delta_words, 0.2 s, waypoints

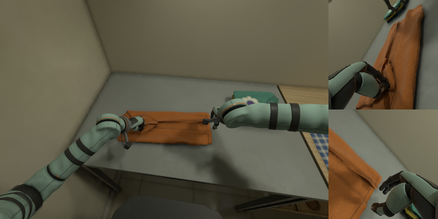R 205 528 344, -1 100 -7, 14 7 99, 31, tips 12 18 104, 18 61 105, 4 62 105. L -118 578 345, 1 99 12, -63 10 -77, 0, tips 11 -45 99, 17 -39 102, 1 -44 104. Base. Head 8 46. Camera 596, -1 78 62, 100 1 0

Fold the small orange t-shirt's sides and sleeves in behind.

R right 0 open 1t500500500i500500500m500500500 L up 4 ccw 1t506478486i499514491m503511494 B500500500 E500500
